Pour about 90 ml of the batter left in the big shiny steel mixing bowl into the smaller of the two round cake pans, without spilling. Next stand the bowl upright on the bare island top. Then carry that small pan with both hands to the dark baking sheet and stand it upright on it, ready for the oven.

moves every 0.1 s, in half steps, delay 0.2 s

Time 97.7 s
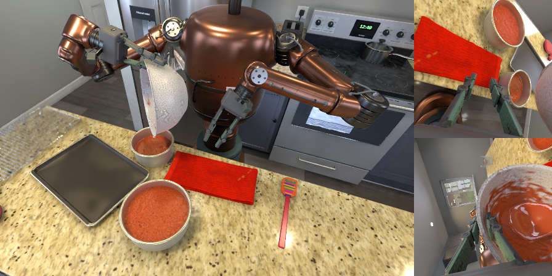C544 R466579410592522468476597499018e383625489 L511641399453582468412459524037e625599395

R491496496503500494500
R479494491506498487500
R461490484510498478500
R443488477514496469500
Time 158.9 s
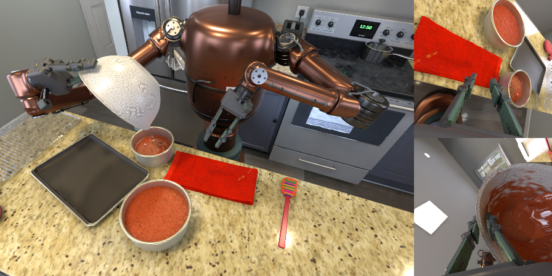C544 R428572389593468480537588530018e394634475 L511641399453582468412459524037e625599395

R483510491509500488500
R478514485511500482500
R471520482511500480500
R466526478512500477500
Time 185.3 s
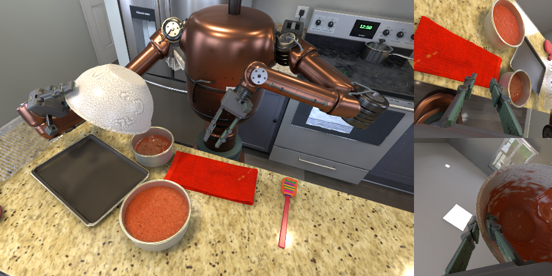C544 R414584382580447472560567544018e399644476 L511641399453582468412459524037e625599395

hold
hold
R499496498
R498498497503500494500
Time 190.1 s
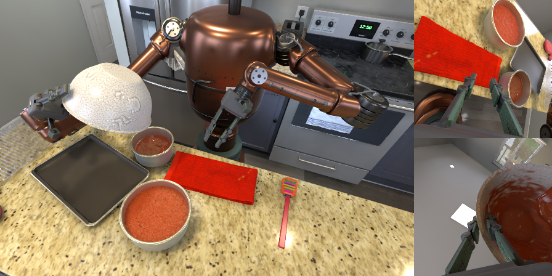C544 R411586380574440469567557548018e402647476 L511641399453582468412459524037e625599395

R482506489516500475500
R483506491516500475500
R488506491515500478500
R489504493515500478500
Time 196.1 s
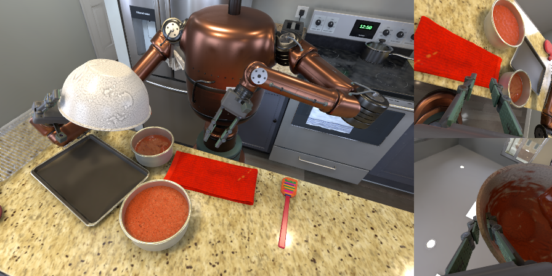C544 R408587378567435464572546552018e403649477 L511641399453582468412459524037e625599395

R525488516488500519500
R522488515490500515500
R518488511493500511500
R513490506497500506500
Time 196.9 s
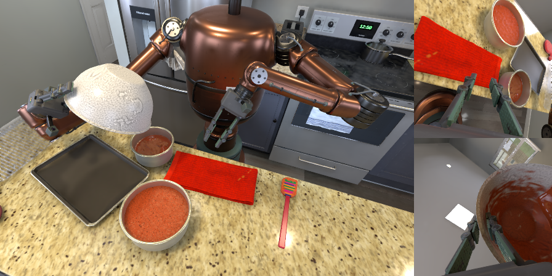C544 R414584381579445472561565545018e400644475 L511641399453582468412459524037e625599395

R480506489515500478500
R478506485517500474500
R477506483518500471500
R478506485517500469500
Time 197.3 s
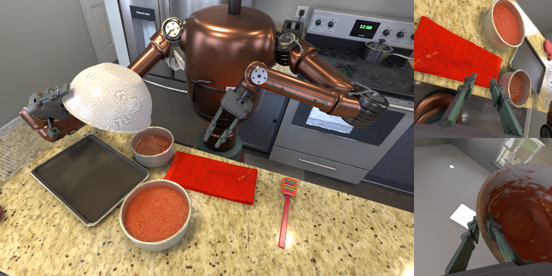C544 R411585380575442469565559547018e401646476 L511641399453582468412459524037e625599395

R479508487517500469500
R482508489518500471500
R486506492517500474500
R490502494515500478500
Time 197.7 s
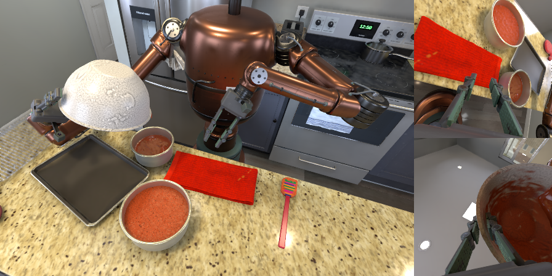C544 R408587378566434464573544552018e404650478 L511641399453582468412459524037e625599395

R493500495511500482500
hold
R500496500502500496500
R506494503498500504500
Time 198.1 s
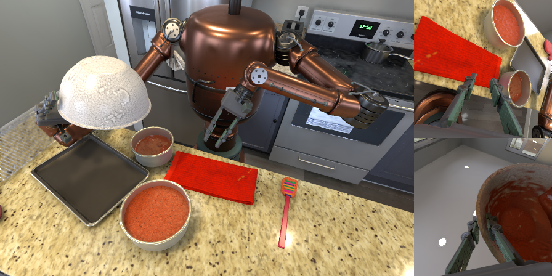C544 R405588376557429458578530555018e407655481 L511641399453582468412459524037e625599395

R512492509493500511500
R518490511488500519500
R524490514484500528500
R528488516480500533500
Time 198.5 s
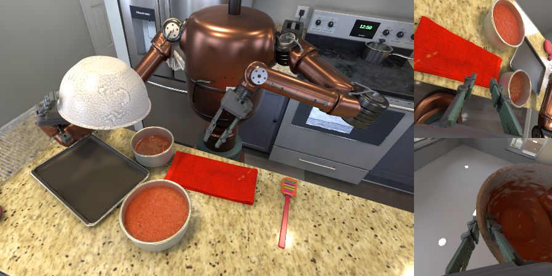C544 R406587377560431460577535554018e405653479 L511641399453582468412459524037e625599395

R535484521477500536500
R542482524478500538500
R548480528478500538500
R551478533478500538500
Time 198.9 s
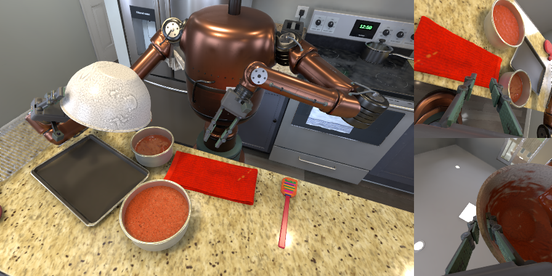C544 R411586380573440468567556548018e401646476 L511641399453582468412459524037e625599395

R557472539475502537500
R563468545476504539500
R566464547476504539500
R570462550478506538500
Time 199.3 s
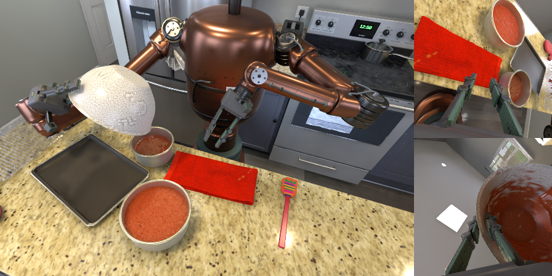C544 R418583384584453475554574540018e398642476 L511641399453582468412459524037e625599395

R570468550478506538500e475478524
R575476549479510540500e476482530
R575484547481512539500
R577492546481516539500
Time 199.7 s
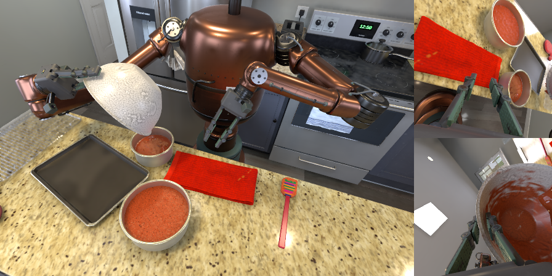C544 R431577393593473476533591525018e392637482 L511641399453582468412459524037e625599395

R577498546483516538500
R576502544483516538500
R570502541485514534500
R561500534486512531500
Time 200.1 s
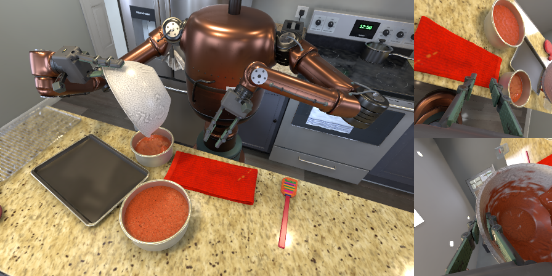C544 R443576400595492470512599511018e387635490 L511641399453582468412459524037e625599395

R547500526491510524500
R534498519493508516500
R519498512496504509500
R508498507
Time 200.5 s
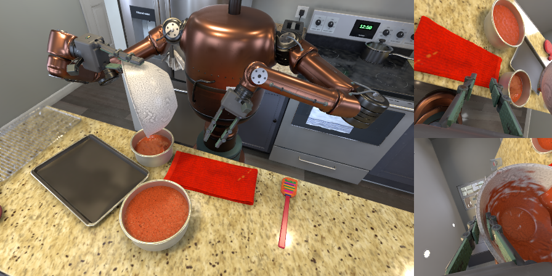C544 R453576405592507462494600503018e384631495 L511641399453582468412459524037e625599395

hold
hold
hold
hold
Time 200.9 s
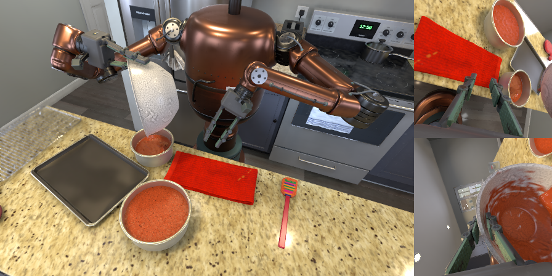C544 R455577406592509461491600502018e384630495 L511641399453582468412459524037e625599395

R501498502500500500500
hold
hold
hold
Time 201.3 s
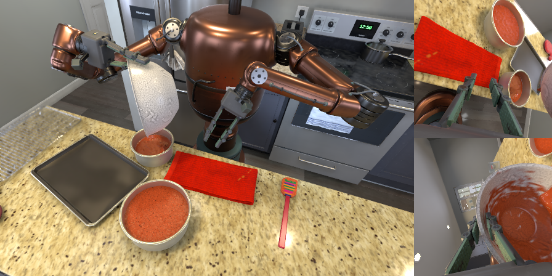C544 R455577406592509461491600502018e384630495 L511641399453582468412459524037e625599395

hold
hold
hold
hold
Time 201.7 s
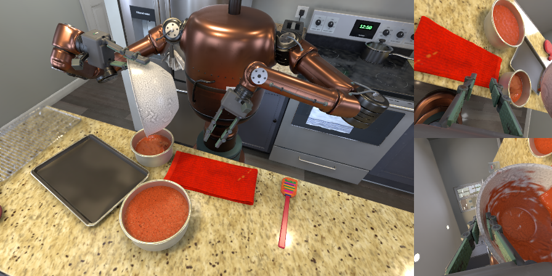C544 R455577407592509461491600502018e383630495 L511641399453582468412459524037e625599395

hold
R508498502498502504500
R515500503495504507500
R531502505495506515500
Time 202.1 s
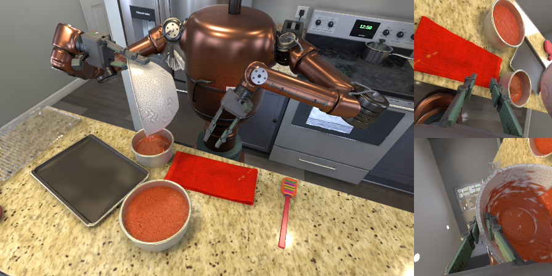C544 R455577407592509461491600502018e383630495 L511641399453582468412459524037e625599395

R540506509495508519500
R547508510493510525500
R550510511492510526500
R553510511493510527500
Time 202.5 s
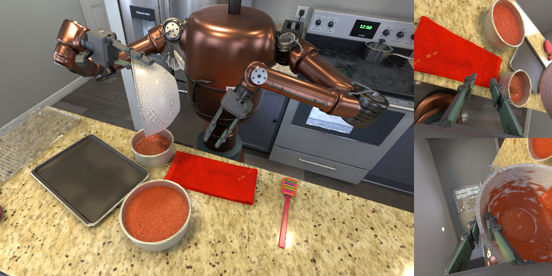C544 R460577407589516458482598499018e381626496 L511641399453582468412459524037e625599395

R553510511493510527500e484450496
R552510510491510528500e484444493
R552512507491510528500
R550514503493510527500
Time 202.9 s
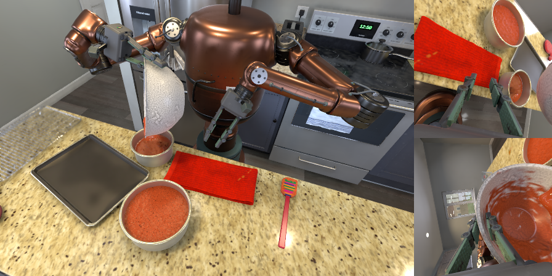C544 R468579409583527451467594496018e378618497 L511641399453582468412459524037e625599395

R551516501494510529500
R550518499496510530500
R549518497496510530500
R546518496495510528500
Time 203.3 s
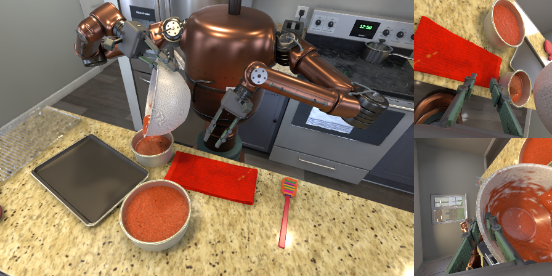C544 R477582409575537445452588495018e376606494 L511641399453582468412459524037e625599395

R543518498495508528500
R536514498495508524500
R528510500497506518500
R516504500
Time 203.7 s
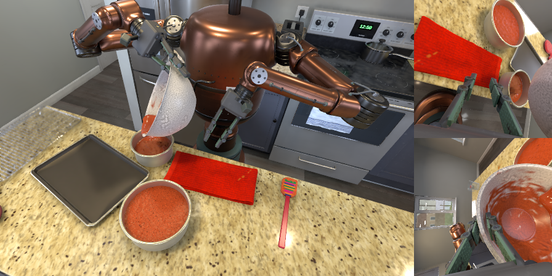C544 R484586408565547440439579496018e377595487 L511641399453582468412460524037e625599395

hold
R501498502499500503500
R500498500499500503500
hold
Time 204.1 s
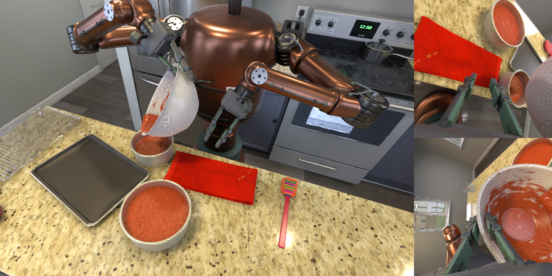C544 R487587408561550438434575496018e377592485 L511641399453582468412459524037e625599395

R501498502499500503500
R501496502499500503500
hold
hold
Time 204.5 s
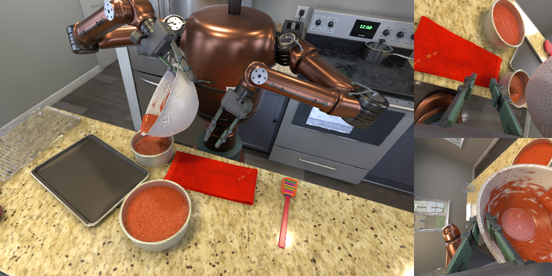C544 R487587408561550438434575496018e378592484 L511641399453582468412459524037e625599395

hold
hold
hold
hold
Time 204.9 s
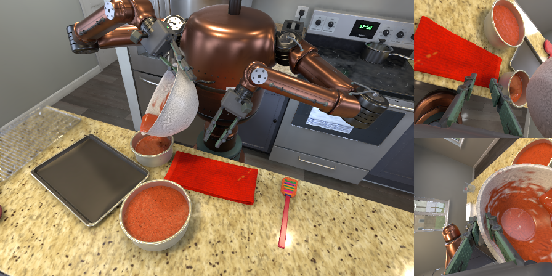C544 R487587408560550438434575496018e378591484 L511641399453582468412459524037e625599395

hold
hold
hold
R501500502499500503500 L502500499
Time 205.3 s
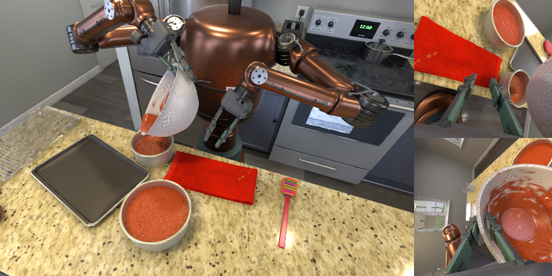C544 R487587408560550438434575496018e378591484 L511641399453582468412459524037e625599395

R505502501500500507500 L516498491500498500500
R512506500500500512500 L532498479500494500500
R522510499498502517500 L559496459500488500500
R531516498498502524500 L584496442500482500500
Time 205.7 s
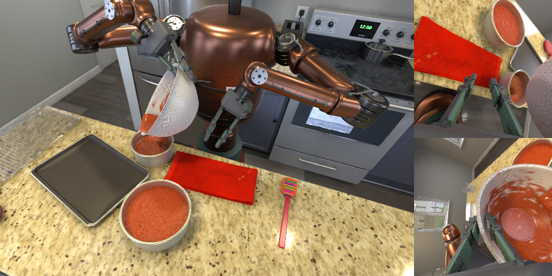C544 R487587408560551438433574496018e378591484 L512641399453582468412459524037e625599395

R540520498498504529500 L604496428500478500500
R546522499497504532500 L615494423500476500500e608458579
R547522498498504533500 L621494421500476500500e605452587
R545524497497504534500 L622494423500476500500e599448591
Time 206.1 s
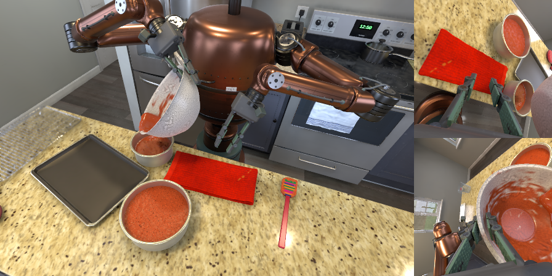C544 R493590407552558437424565496018e383583472 L526641389457582463410459515037e643594406

R542524497498502536500 L624494426500476500500e586442593
R537526497498502536500 L625494428500474500500
R534526494498500536500 L629494431497474499500
R529528495498500536500 L630494432497474499500
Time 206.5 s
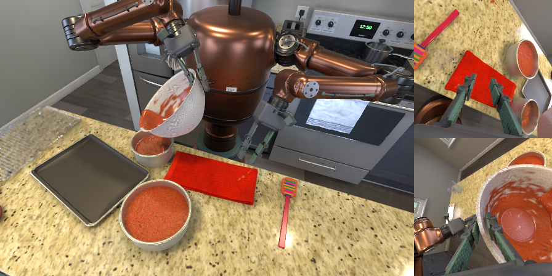C544 R500594407539565435413550497018e393574457 L545640376462583458409459503037e658585421

R527528494498500536500 L629494435499474498500
R527530494498502536500 L630492437500474500500
R525530495498502536500 L631492439500474500500
R522530494499502538500 L633494442500474500500
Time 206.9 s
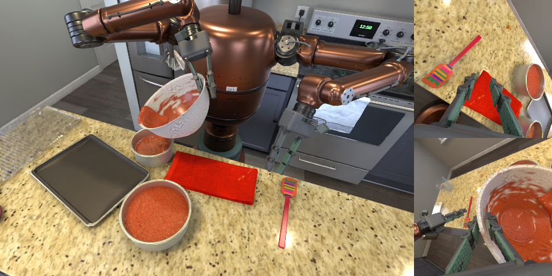C544 R505599406526571434405532497018e404568446 L566639365469582453409460489037e666575435

R519530493500500537500 L630494446499476498500
R515530494500500537500 L623494452497476499500
R514528492501500534500 L600494461497480499500
R510526494500500532500 L576496472498484501500
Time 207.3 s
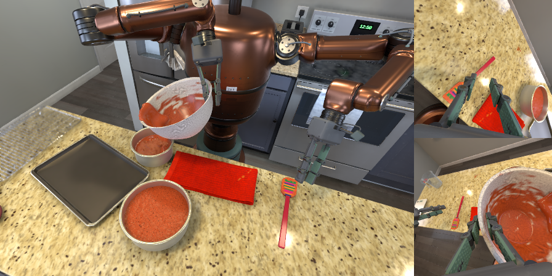C544 R509605404511574434401513498018e417562437 L588638355476583449412460477037e669565446

R510520497502500527500 L544496484
R507514496500500521500 L521498492500496500500
R503506498501500513500
hold
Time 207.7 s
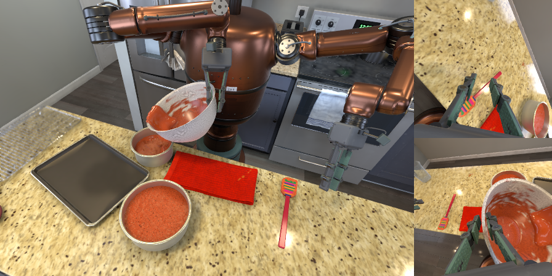C544 R511609403500575434400498498018e425560433 L599638351479582447414459470037e669562449

hold
R499498503
hold
R499498503500500504500
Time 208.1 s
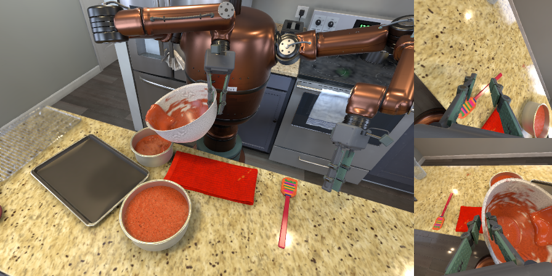C544 R511610403497575434400494498018e428559432 L600638350480582447414459469037e669562449

hold
hold
hold
hold
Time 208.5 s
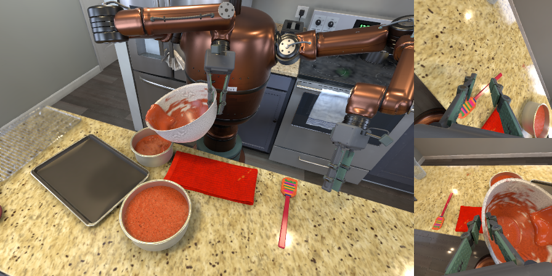C544 R511610403496575434400493498018e428559432 L600638350480582447414459469037e669562449

hold
hold
hold
hold
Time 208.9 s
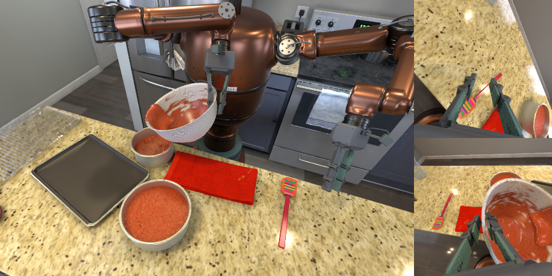C544 R511610403496575434400493498018e428559432 L600638350480582447414459470037e669562449

hold
hold
hold
hold
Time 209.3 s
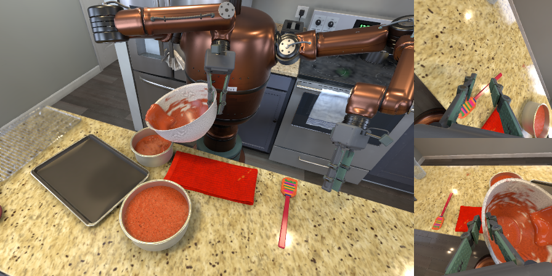C544 R511610403496575434400493498018e428559432 L600638350480582447414459470037e669562449

hold
R507500492500498504500
R515502478500494507500
R529506458499488510500
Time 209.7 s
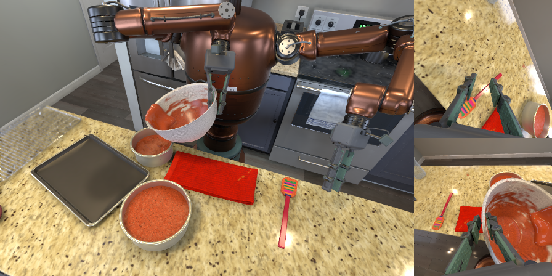C544 R511610403496575434400493498018e428559432 L600638350480582447414459470037e669562449

R541508439498484513500
R553512419497478515500
R561514405497476518500
R566516398495472519500
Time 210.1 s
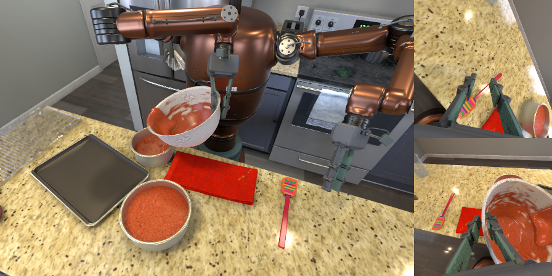C544 R516612395498574433401489491018e432560430 L600638350480582447414459469037e669562449

R568516394495472519500
R568516394495472519500
R570514393495472519500
R570514393495472519500
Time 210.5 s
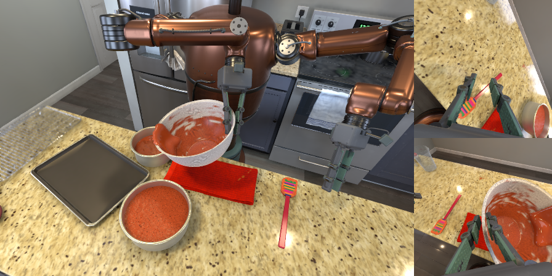C544 R527615378501573432405480477018e440563426 L600638350480582447414459469037e669562449

R570514393495470519500
R570516393495470519500
R570516393493470520500
R568516394493472520500
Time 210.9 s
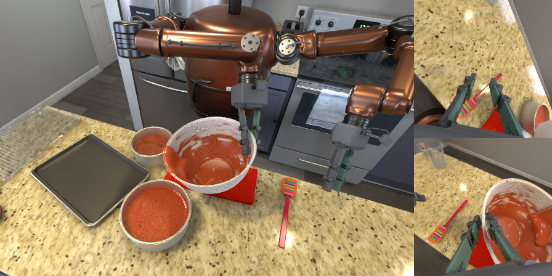C544 R538618361506572431412470462018e451566422 L600638350480582447414459469037e669562449

R567520397493472520500
R562532407494474517500
R554548418493478516500
R539566440493484511500
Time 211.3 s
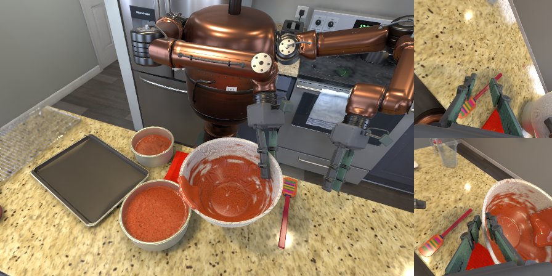C544 R550621343510572431423461449018e464571420 L600638350480582447414459469037e669562449

R525578460495490507500
R512584481
R505582493498498504500
R500568500
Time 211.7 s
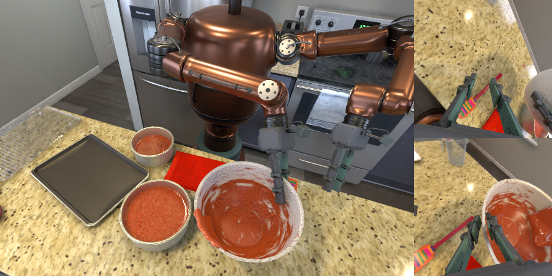C544 R556633333513571431430457443018e471579419 L600638350480582447414459469037e669562449

R499552503
R499530503
hold
hold
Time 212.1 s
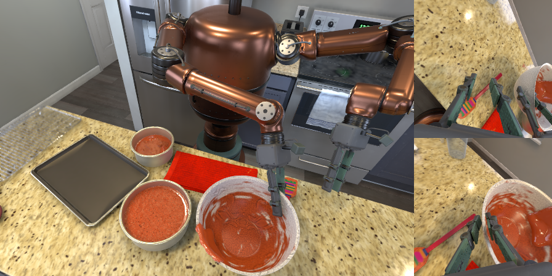C544 R557644332513571430431456443018e472584419 L600638350480582447414459469037e669562449

R498496501498500504500
hold
hold
hold
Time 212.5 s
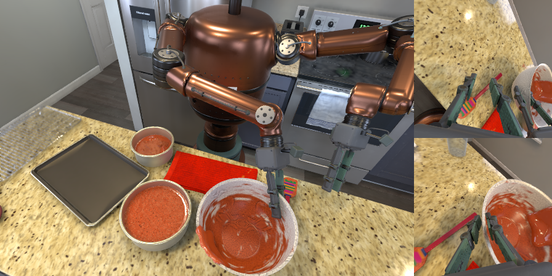C544 R557645332513571430431456443018e472585419 L600638350480582447414459469037e669562449

hold
R497496502
hold
R497496502496500505500
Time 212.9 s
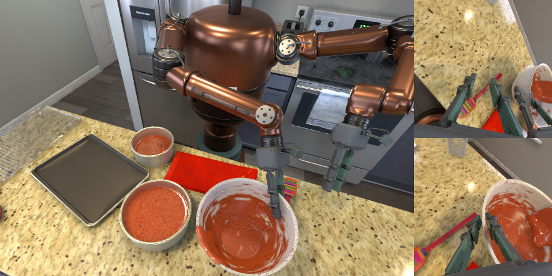C544 R557645332513571430431456443018e472585419 L600638350480582447414459469037e669562449

hold
hold
hold
hold
